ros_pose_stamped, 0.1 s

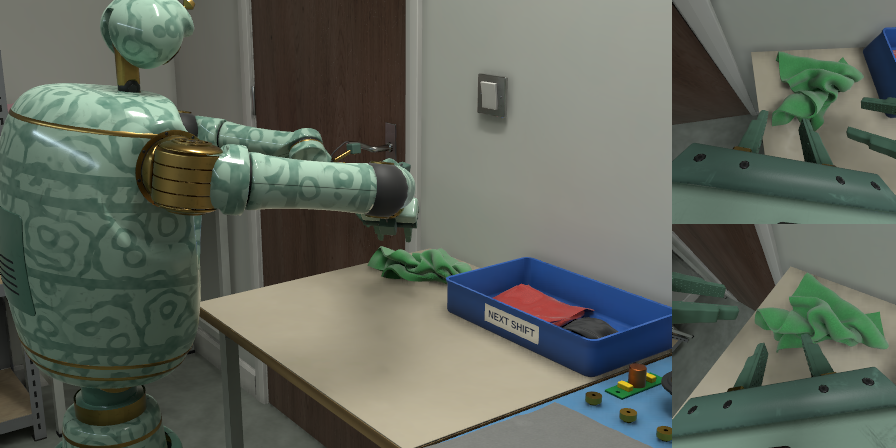R 650 23 914, 48 50 -72, 71 -71 -2, 48. L 658 147 922, 58 -22 -78, -35 -94 0, 44. Base. Camera -459 -1491 1491, 51 81 -28, 84 -54 -2
right_pose: {position: {x: 0.6495, y: 0.0231, z: 0.9136}, orientation: {x: -0.859, y: -0.351, z: -0.340, w: 0.152}}
right_gripper: {position: 0.0478}
left_pose: {position: {x: 0.6579, y: 0.1469, z: 0.9217}, orientation: {x: 0.930, y: -0.165, z: 0.323, w: 0.060}}
left_gripper: {position: 0.0442}
base: {forward: 0.0000, left: 0.0000, turn_left: 0.000}

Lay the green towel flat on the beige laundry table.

right_pose: {position: {x: 0.6571, y: 0.0311, z: 0.8829}, orientation: {x: -0.859, y: -0.351, z: -0.341, w: 0.151}}
left_pose: {position: {x: 0.6654, y: 0.1410, z: 0.8889}, orientation: {x: 0.929, y: -0.164, z: 0.327, w: 0.063}}
base: {forward: 0.0000, left: 0.0001, turn_left: 0.000}
